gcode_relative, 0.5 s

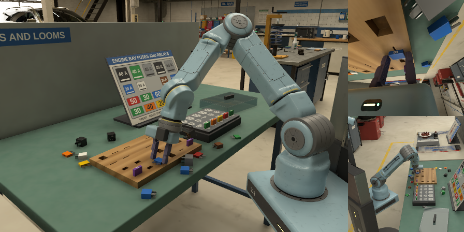R 477 -62 37, 24 20 -95, -66 75 -1, 35. Base. Camera 576 676 429, -16 -93 -33, -99 17 0

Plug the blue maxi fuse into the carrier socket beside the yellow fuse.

G91 G1 X-4.0 Y-3.0 Z-2.1 A10.0 B-11.0 C-0.9 S35.2
